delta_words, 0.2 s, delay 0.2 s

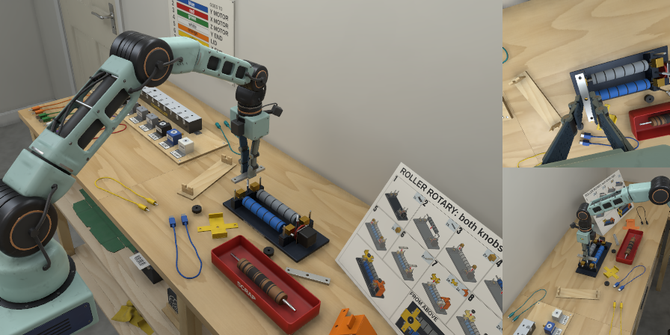R 8 763 1126, 0 100 0, 65 0 -76, 17. Base. Camera 888, 1 56 83, 100 -2 0

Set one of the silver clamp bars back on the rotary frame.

R left 1 down 5 tipaway 0 close 17 B500500500
